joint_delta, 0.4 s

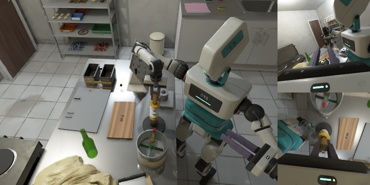R joints 128 63 -92 130 -56 103 33, 288 -244 302, 0 0 -100, 59 -80 0, 26. L joints 49 58 0 98 -32 88 -47, 361 229 508, -5 -100 -7, -98 6 -18, 32. Torso joints 381. Base. Camera 895 316 1210, -45 -53 -72, -74 67 -3

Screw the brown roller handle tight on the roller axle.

R504500496500501498562474 B500500500
